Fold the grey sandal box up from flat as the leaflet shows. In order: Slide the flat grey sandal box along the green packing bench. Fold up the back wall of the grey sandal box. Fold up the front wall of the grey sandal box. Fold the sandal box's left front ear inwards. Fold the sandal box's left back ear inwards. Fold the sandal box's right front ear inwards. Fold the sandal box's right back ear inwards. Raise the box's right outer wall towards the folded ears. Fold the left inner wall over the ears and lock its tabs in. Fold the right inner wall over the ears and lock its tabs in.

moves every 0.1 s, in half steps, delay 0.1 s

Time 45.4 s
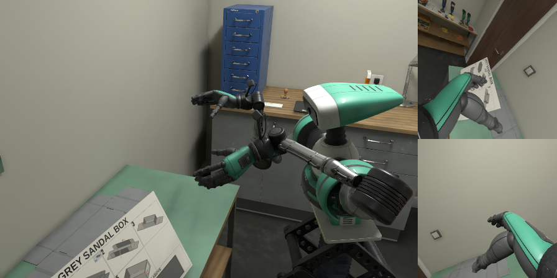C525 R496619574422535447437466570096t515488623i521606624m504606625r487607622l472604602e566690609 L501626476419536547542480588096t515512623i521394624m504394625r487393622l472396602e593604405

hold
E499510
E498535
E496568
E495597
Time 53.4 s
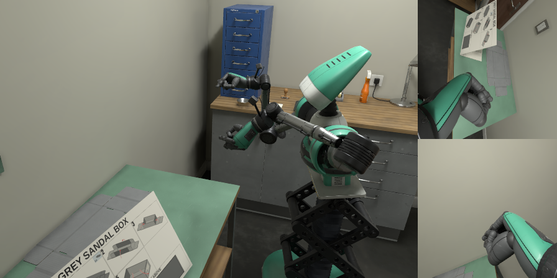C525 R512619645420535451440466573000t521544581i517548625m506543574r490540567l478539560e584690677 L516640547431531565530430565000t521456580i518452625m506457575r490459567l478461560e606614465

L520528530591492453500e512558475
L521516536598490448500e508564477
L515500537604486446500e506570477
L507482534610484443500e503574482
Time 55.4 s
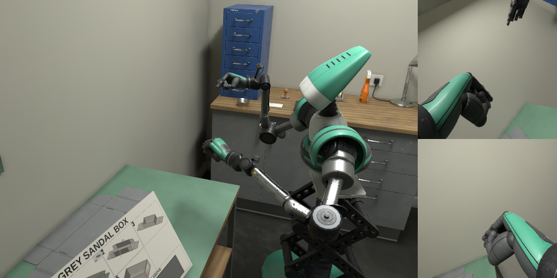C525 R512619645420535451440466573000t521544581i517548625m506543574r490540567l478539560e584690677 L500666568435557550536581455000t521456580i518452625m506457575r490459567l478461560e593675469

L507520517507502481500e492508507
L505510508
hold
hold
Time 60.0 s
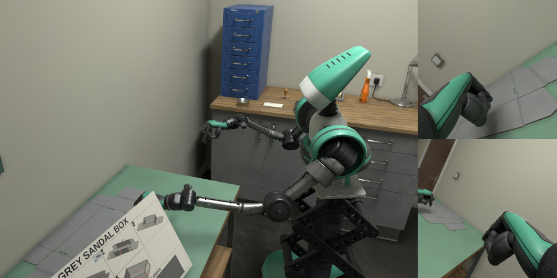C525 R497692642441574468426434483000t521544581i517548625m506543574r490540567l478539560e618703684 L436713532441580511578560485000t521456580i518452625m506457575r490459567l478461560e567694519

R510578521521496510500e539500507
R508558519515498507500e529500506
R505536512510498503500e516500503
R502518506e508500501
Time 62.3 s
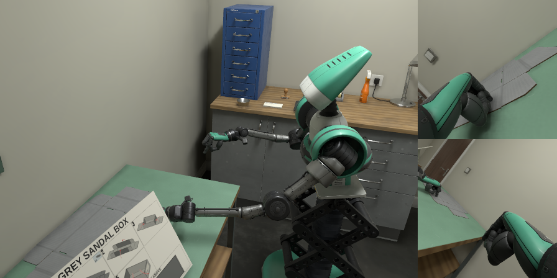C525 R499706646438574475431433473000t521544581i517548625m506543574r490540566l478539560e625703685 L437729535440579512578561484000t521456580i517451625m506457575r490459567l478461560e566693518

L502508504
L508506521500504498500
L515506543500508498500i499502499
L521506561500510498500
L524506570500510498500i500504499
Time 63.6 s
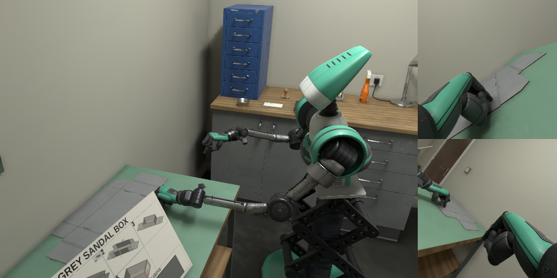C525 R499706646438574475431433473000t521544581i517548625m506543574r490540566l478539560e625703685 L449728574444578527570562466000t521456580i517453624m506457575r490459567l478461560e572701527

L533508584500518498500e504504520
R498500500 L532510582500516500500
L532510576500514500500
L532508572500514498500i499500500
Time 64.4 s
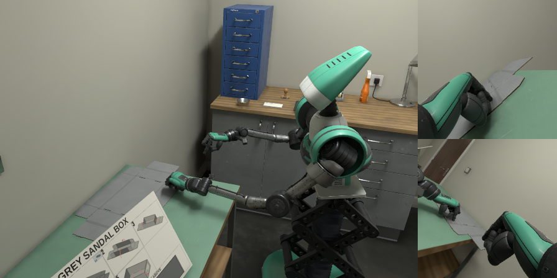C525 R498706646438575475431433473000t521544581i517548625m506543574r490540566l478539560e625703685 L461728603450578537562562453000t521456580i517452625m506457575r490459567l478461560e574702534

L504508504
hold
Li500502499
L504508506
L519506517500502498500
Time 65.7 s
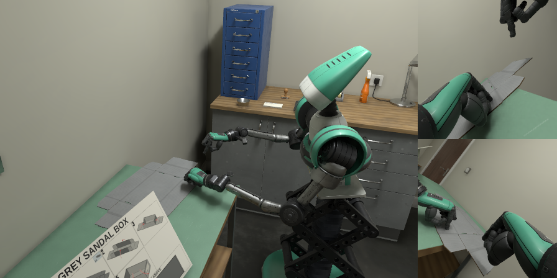C525 R498706646438575475431433473000t521544581i517548625m506543574r490540567l478539560e625703685 L486728611452578541559563450000t521456580i517452624m506457575r490459567l478461560e593713530

L590506497500506498500e561520463
L590506493498506498500i500499500e559516457
L589506489498506498500e561512459
L587506487500506498500i499498500e563508463
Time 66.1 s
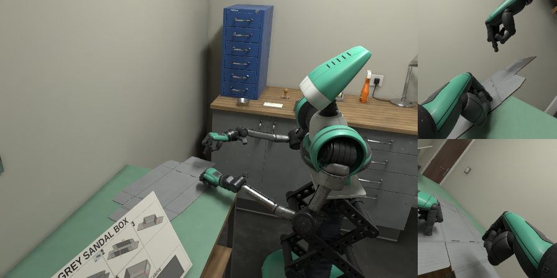C525 R498706646438575475431433473000t521544581i517548625m506543574r490540566l478539560e625703685 L504728610453578542557563447000t521456580i517452625m506457575r490459567l478461560e606717523

L583506487
L575506486500504500500i499498500
L569506485500504500500
L563506483500504498500
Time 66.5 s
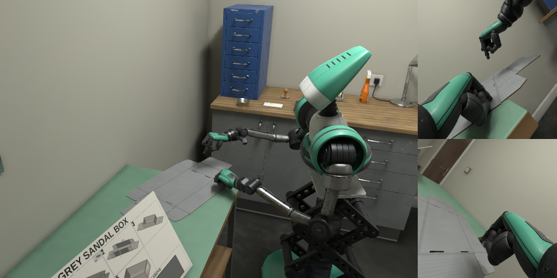C525 R498706646438574475431433473000t521544581i517548625m506543574r490540566l478539560e625703685 L520729608454577544555564446000t521456580i517450625m506457575r490459567l478461560e619717516

L553504486500504498500
L533504491
hold
hold
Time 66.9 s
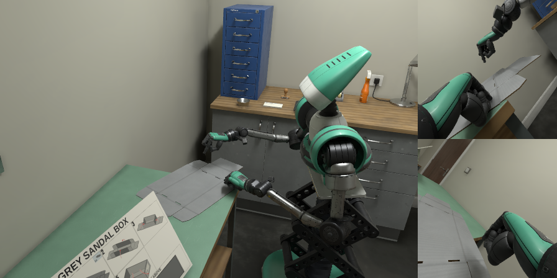C525 R498706646438574475431433473000t521544581i517548625m506543574r490540566l478539560e625703685 L530729606455577545554564445000t521456580i517449625m506457575r490459567l478461560e624716513

hold
L489470493498498498500
L473442486498496498500
L444444474500492500500i500499500
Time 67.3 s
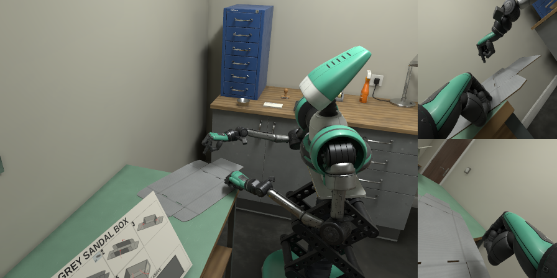C525 R498706646438575475431433473000t521544581i517548625m506543574r490540566l478539560e625703685 L528725605456578545555563445000t521456580i517452624m506457575r490459567l478461560e622717514

L421470462500490500500i500499500
L404488455498486500500i500499500
R497502492 L400494452498486498500i500499500
R483510459500492500500 L398496454500486498500i500499500
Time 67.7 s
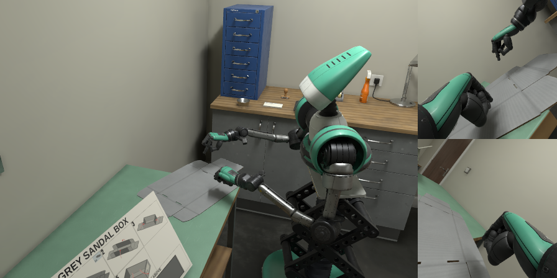C525 R498706646438575475431433473000t521544581i517548625m506543574r490540566l478539560e625703684 L511719597453578540560562449000t521456580i518454624m506457575r490459567l478461560e610716514

R468518420502484498500 L398498452500484500500i500499500
R458522401502480496500 L398498452498484500500i500499500
R458524397502480496500 L398498452498486500500
R458524399502480498500 L398496452500486500500i500499500
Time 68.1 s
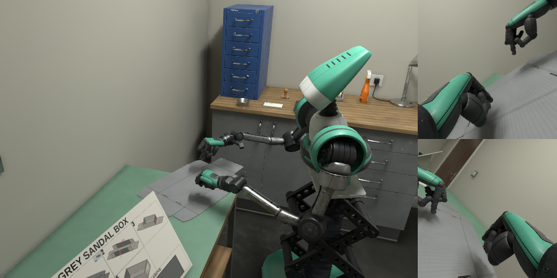C525 R492710629443576469433435464000t521544581i517548625m506543574r490540566l478539560e612705679 L489719587450579535565561455000t521456580i518455624m506457575r490459567l478461560e597713515

R460526401502480498500 L398498452500484500500
R465534412502482498500 L398498454498484500500
R472546430500486498500 L398498454498484500500i500499500
R483558457500492498500 L400496452498486500500
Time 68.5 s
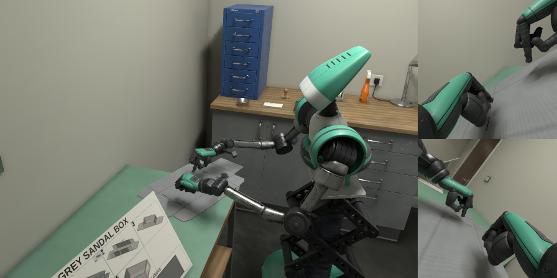C525 R484716609449578463437437454000t521544581i517548625m506543574r490540566l478539560e599704671 L467718577447579529570561462000t521456580i518455623m506457575r490459567l478461560e583707517

R492562481 L400496452500486500500
R498554494500498500500e499506488 L398496454498484500500
R500542500 L404498457498486500500
R500524502 L442500472498490500500
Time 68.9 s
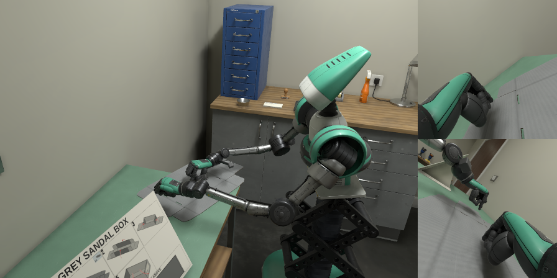C525 R482728605450578462438437452000t521544581i517548625m506543574r490540566l478539560e598705668 L446718567445580523574560470000t521456580i518455623m506457575r490459567l478461560e568695520

L479500490
hold
hold
Ri500498499
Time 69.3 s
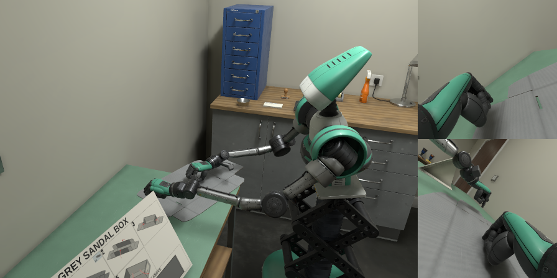C525 R482729605450577461439437452000t521544581i517549625m506543574r490540566l478539560e598705668 L441717564444580521575560472000t521456580i518455623m506457575r490459567l478461560e566694521

L500502500
R508508497
R520506494
R535506491500496498500
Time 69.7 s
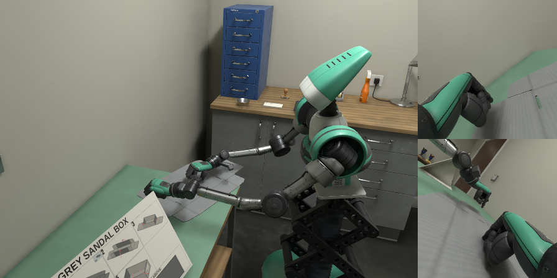C525 R483729605450577461439437453000t521544581i517548625m506543574r490540566l478539560e599706669 L441718564444580521575560472000t521456580i518455623m506457575r490459567l478461560e566694521

R549506488500494498500
R557506487500494500500 L498508500
R561506485502494500500 L496526500
R553506486502494498500 L496540498
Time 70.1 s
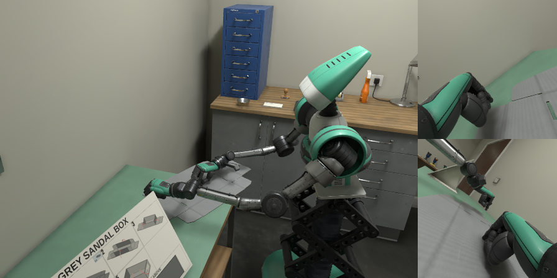C525 R493729602451577460441436451000t521544581i517548625m506543574r490540566l478539560e607707672 L441719564444580521575560472000t521456580i518455623m506457575r490459567l478461560e565693522

R543506489500494498500 L498542498
R530506494 L498538498
R516506495 L498534500
L498524500
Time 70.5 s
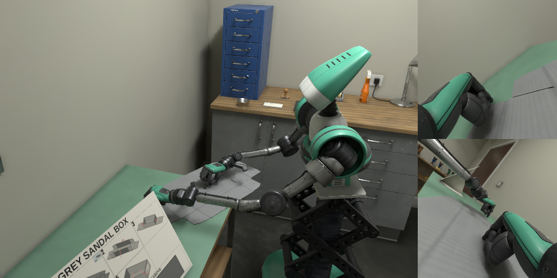C525 R501729600452577458442436449000t521544581i517548624m506543574r490540566l478539560e611708674 L440728564444580521575560472000t521456580i518455623m506457575r490459567l478461560e564692522

L500514498
Li499499500
R502506500i500500499
Li499498501
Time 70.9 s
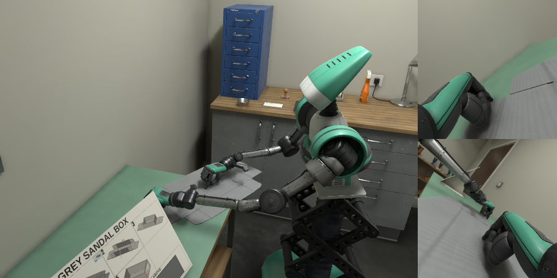C525 R501729600452577458442436449000t521544581i517548624m506543574r490540566l478539560e611708674 L440729564443579521574561472000t521456580i518455624m506457575r490459567l478461560e564691522

hold
Li499497501e505506514
L500506498i499496501e508510521
Ri500500499 L500506500e506510522
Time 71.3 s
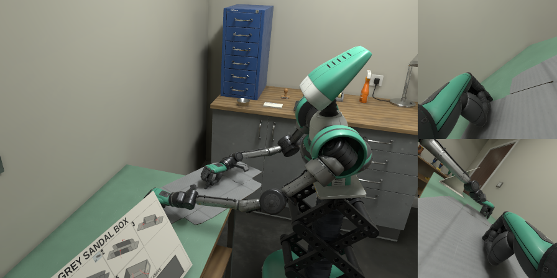C525 R501729600452577458442436449000t521544581i517548625m506543574r490540566l478539560e611708674 L440729564443580521574560472000t521456580i517453624m506457575r490459567l478461560e565692524

Le503506512
Ri500501500 Li499496501
Li499495501
Ri500502500
hold
Ri499502500 Li499494502
R506504498502498498500i499503500 L509506489
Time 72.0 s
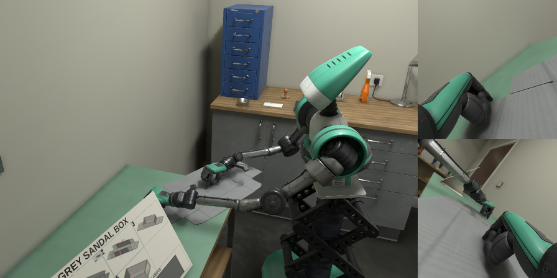C525 R501729600452577458442436449000t521544581i517549625m506543574r490540566l478539560e611708674 L440729564443580521575560472000t521456580i517453624m506457575r490459567l478461560e565693525

R510502495 L522504474500498500500i499495501
R515502493500498500500 L535502457i500499500
R519502492500496500500 L542502451500502500500i500499500
R519502492i499503500 L548502448502506502500i500502499
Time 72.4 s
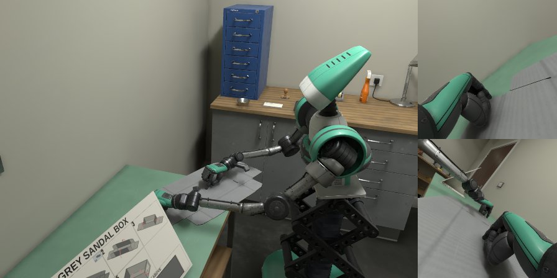C525 R503729599453577458443436448000t521544581i517550625m506543574r490540566l478539560e612708674 L445730558443580521575560472000t521456580i516445626m507457575r490459567l478461560e572700519

R517502493 L552502448502510502500i500503499
R517502493500498498500 L556502447500510502500i500505499
R517502493500496500500 L560502449502512502500i500505499e552506424
R518502495 L565502453502512500500e554500426
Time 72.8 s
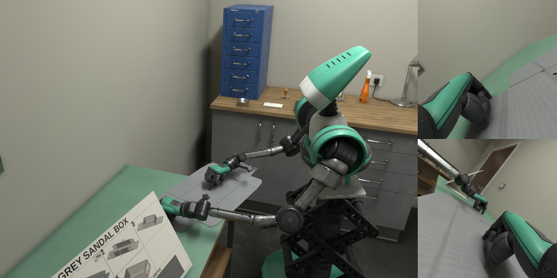C525 R507729598454578457443437447000t521544581i517550625m506543574r490540566l478539560e614708675 L456729547443578525572562468000t521456580i516445626m507457575r490459567l478461560e583702503

R518502495500498500500i499503500 L567502453502510500500
R515502493500496498500i499504500 L567502457i501506498
R515502493 L565502461500500500500i501507498
R516502495 L564502467500496500500
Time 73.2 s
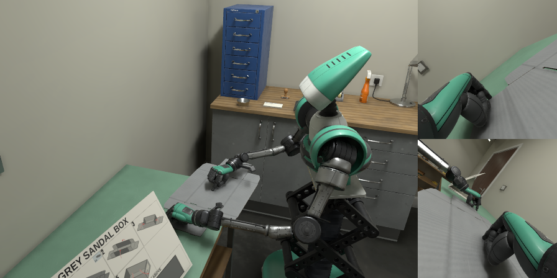C525 R510729596455577456445437446000t521544581i517549625m506543574r490540566l478539560e616708676 L470729537444578528569563465000t521456580i516447626m507457575r490459567l478461560e595702491

R514502495502498500500 L560502471500496500500i501508498
R512502495 L554504474500496498500i501509497
R510502495500498500500 L548504478500496498500i502510497
R508502497i499505501 L533504485
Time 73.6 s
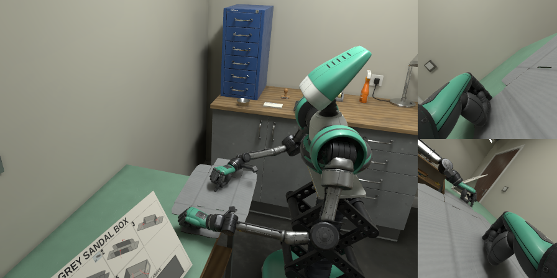C525 R513729595455578456445437445000t521544581i517550625m506543574r490540566l478539560e618708676 L481729531443578526570563468000t521456580i517450625m507457575r490459567l478461560e607702486

Li502510497
hold
hold
R498496500 L500502500i500506498e500496500
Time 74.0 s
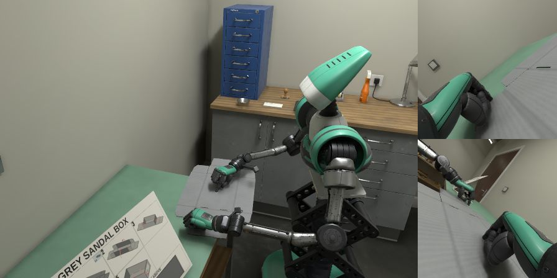C525 R514729595456577455446437445000t521544581i517550625m506543574r490540566l478539560e618708677 L484729530442577526571563468000t521456580i518453624m507457575r490459567l478461560e609702485

R498482498e487470517 L500488500500500500500i500507497e497470486
R498464498e478442530 L500470500i500505498e492440475
R500456500i500499500e478426532 L500456498i501504498e488424471
R504462500i500498500e480428526 L502462500i500499500e488428477
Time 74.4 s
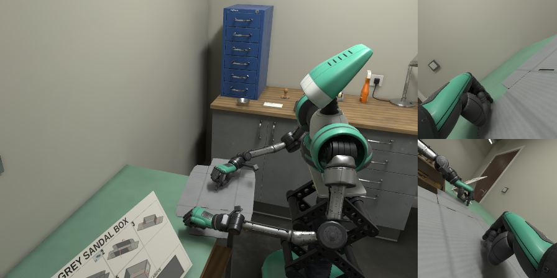C525 R513724595455577455446437445000t521544581i517550625m506543574r490540566l478539560e615698681 L484724530442577526570563468000t521457580i518457623m507457575r490459567l478461560e607692481

R504478500e482442523 L502480500t500499500e491446483
R500496500i500499500e483468517 L502498500500500498500i499498501e493472489
Re491490509 Le496492494
hold
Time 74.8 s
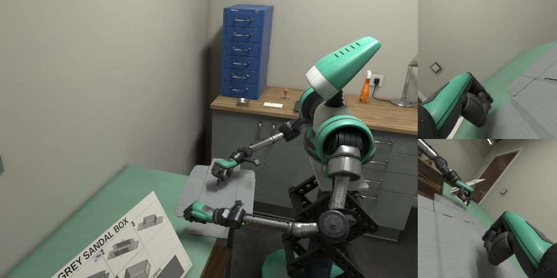C525 R514721595455578455446437445000t521544581i517548624m506543574r490540566l478539560e612690685 L485721530443578526571563468000t521457580i518456623m507457575r490459567l478461560e606685478

Li500498501
R502498500 Li500498501
Li500498501
Le505514512
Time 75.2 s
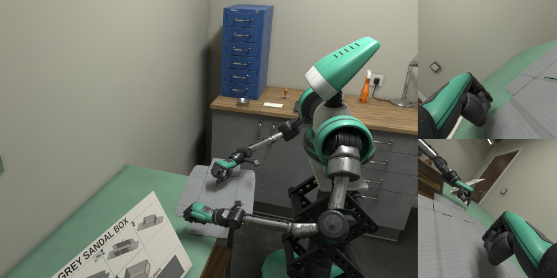C525 R514721595455578455446437445000t521544581i517548625m506543574r490540566l478539560e612690685 L484721530443578526571563468000t521456580i518453624m507457575r490459567l478461560e606685478

L498498500e512528523
Le515536533
Le517540543
L500498502e518546553
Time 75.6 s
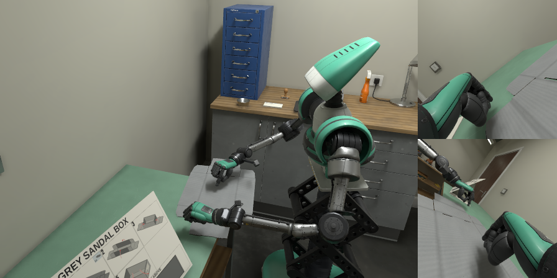C525 R514721595456578455445437445000t521544581i517548625m506543574r490540566l478539560e612690685 L484721530443578526571563468000t521456580i518452625m507457575r490459567l478461560e607689482

Le517548565
Le514548573
L498498498e510544581
Le505540588
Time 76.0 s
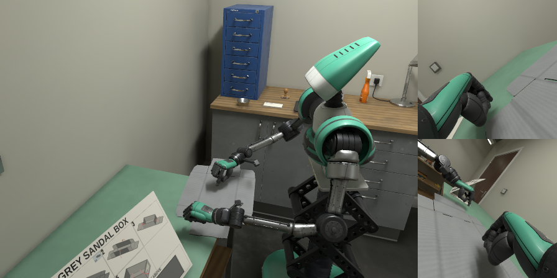C525 R514721595455578455446437445000t521544581i517548625m506543574r490540566l478539560e612690685 L484721530443578526571563468000t521456580i518452625m507457575r490459567l478461560e611701499

L500498500e501532586
Le498518556
hold
hold
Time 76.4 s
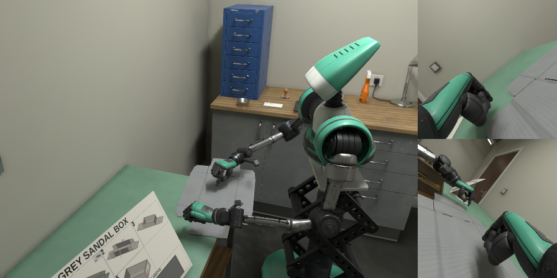C525 R514721595456578455446437445000t521544581i517548625m506543574r490540566l478539560e612690685 L484721530443578526571563468000t521456580i518452625m507457575r490459567l478461560e611706511

hold
Re504504496
Re515518483
Re526532468
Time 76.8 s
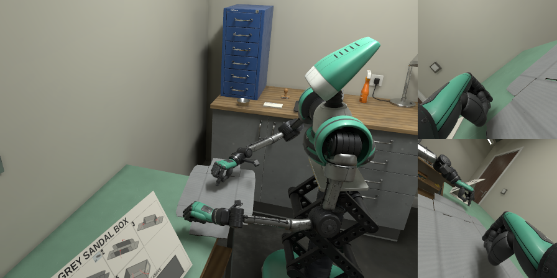C525 R514721595456578455446437445000t521544581i517548625m506543574r490540566l478539560e613692683 L484721530443578526571563468000t521456580i518452625m507457575r490459567l478461560e611705511

Re533540455
R500498502e534542447
Re535542437
R500500502e535540431
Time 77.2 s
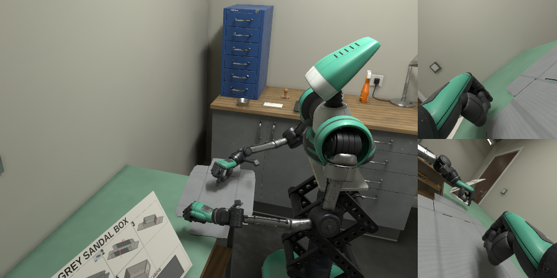C525 R514721595456578455446437445000t521544581i517548625m506543574r490540566l478539560e620700673 L484721530443578526571563468000t521456580i518452625m507457575r490459567l478461560e611706511

R500500502e524526448
Re510510475
hold
hold
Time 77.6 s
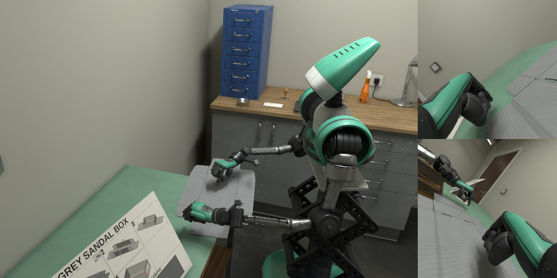C525 R514721595456578455446437445000t521544581i517548625m506543574r490540566l478539560e623704666 L484721530443578526571563468000t521456580i518452625m507457575r490459567l478461560e611705511

hold
R481498520507510491500 L521498534494512496500
R463496539513522483500 L541498567489526493500
R454494550514528479500 L551498582487532489500
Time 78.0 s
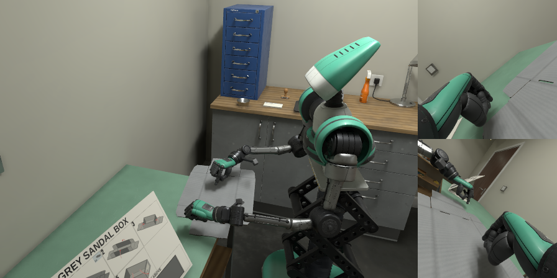C525 R510721599458582461438443446000t521544581i517548625m506543574r490540566l478539560e622704664 L488721537447580527569560460000t521456580i518452625m507457575r490459567l478461560e612705510

R454494550514528479500 L551500584487534487500
R454494548514528479500 L551498584487534489500
R452494548514528479500 L551498582487534489500e492500497
R454496548514528479500 L551498582487534489500e486500501
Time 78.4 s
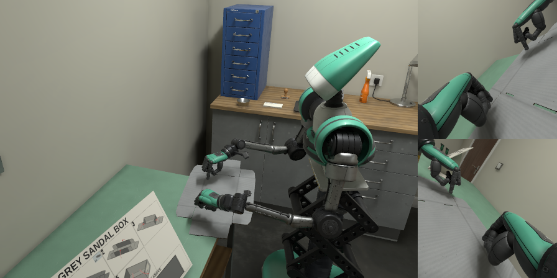C525 R500720610465591478420459456000t521544581i517548625m506543574r490540566l478539560e614705657 L500721554461587530561549438000t521456580i518452625m507457575r490459567l478461560e612705509

R454498548514528477500e444484496 L549498584487534487500e480498504
R451502546512526477500e438476503 L549498582487532487500
R452506548510526475500e438474497 L549496582487532489500
R451510544506526473500e436468503 L551498584487534489500
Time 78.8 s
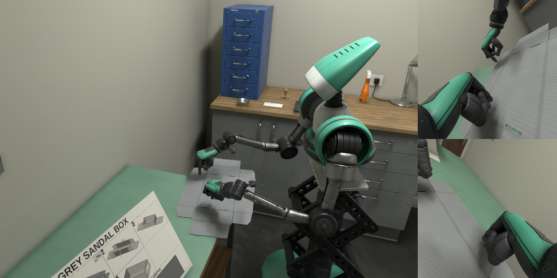C525 R491721621479597492407478470000t521544581i517548625m506543574r490540566l478539560e602700656 L511721572476593529548537421000t521456580i518452625m507457575r490459567l478461560e608704510

R449510544506526475500e432462507 L551498584487534489500
R450512548506526475500 L546502581487532489500
R449514546506524473500e431452495 L542508573489528489500
R449512544506524473500e428440498 L532522556491522491500
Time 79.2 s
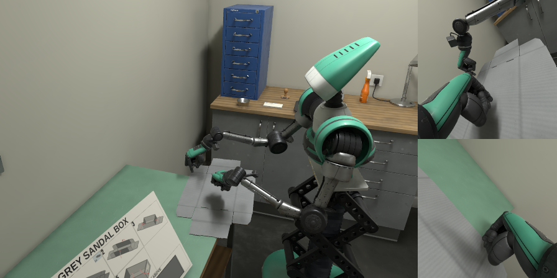C525 R481724631498600498401497487000t521544581i517548625m506543574r490540566l478539560e587692656 L521722589490597524531526408000t521456580i518452625m507457575r490459567l478461560e600704514

R453510544506524475500e432436497 L521538536496514494500
R472506528503516486500e460458497 L511544517498506498500
L504540506500502500500
L502528498
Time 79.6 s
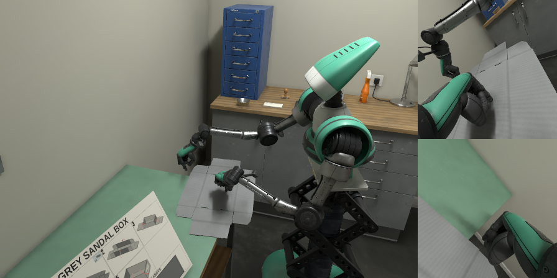C525 R475725637509600500400509499000t521544581i517548625m506543574r490540566l478539560e578682656 L524727594493597523525524406000t521456580i518454624m507457575r490459567l478461560e600704517

R500502500
L502528498i499497501
hold
hold
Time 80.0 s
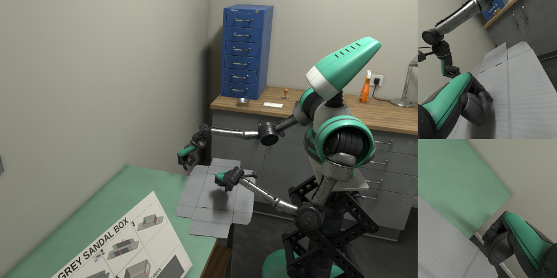C525 R475725637509600500400509499000t521544581i517548625m506543574r490540566l478539560e578683656 L524727594492597523525525406000t521456580i518454624m507457575r490459567l478461560e600704517

Li499496501
R496502500 Li499495502
hold
R496502502
Li499495502
Li499496501
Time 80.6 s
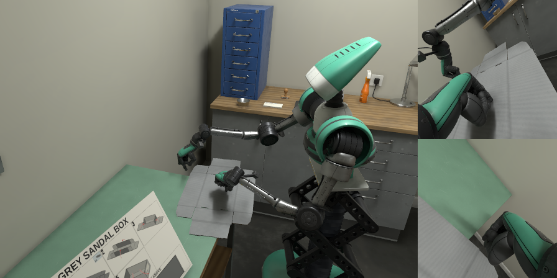C525 R475725637508600500400508499000t521544581i517548625m506543574r490540566l478539560e578683656 L524727594492597523525525406000t521456580i517454624m507457575r490459567l478461560e600704517

Li499495502
R498516502501500492500 Li499494502
R498538504501500482500
R502550502500500474500 Li499493502
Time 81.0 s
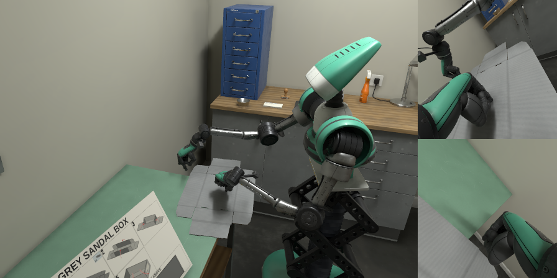C525 R475727638512599501401512499000t521544581i517548625m506543574r490540566l478539560e576680654 L524727594492597523525525406000t521456580i517454624m507457575r490459567l478461560e600704517

R508546501500498474500
R514532499500498478500
R518514499501500484500 Li498492502
R516496497499500490500
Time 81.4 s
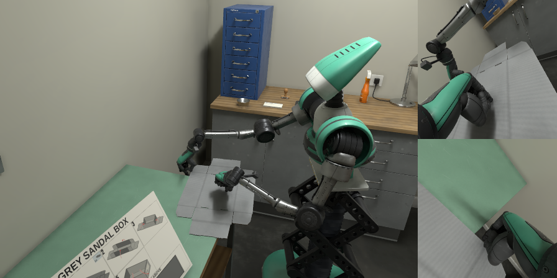C525 R479735638529596501404529498000t521544581i517548625m506543574r490540566l478539560e571676650 L524728594493597523525525406000t521456580i517454624m507457575r490459567l478461560e600704517

R514480499500500498500
R512466495500498504500 Li498491503
R513454491501496510500
R519448484499494516500
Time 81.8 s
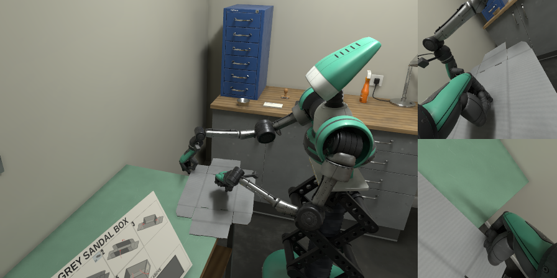C525 R482730637529596502404529498000t521544581i517552626m506543574r490540566l478539560e575680654 L524727594493597523525525406000t521456580i517454624m507457575r490459567l478461560e600704517

R528446476498496520500i501497499 Li498492502
R538448467498498520500 Li498490503
R547454460498498520500i502491498
R553466458499498518500i502488497 Li498489503
